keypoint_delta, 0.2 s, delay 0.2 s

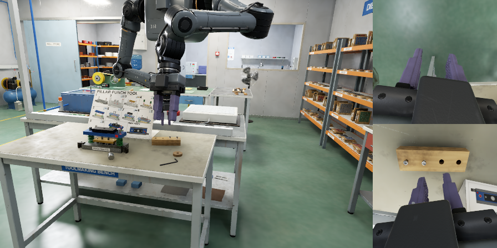R -106 339 1271, -1 100 0, -97 -1 -23, 28. L -59 162 679, -6 95 -31, -90 8 42, 42. Base. Camera 463, 1 26 97, 100 -2 0

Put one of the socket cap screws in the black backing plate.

R552503513493499515505499485 L500500500 B500500500
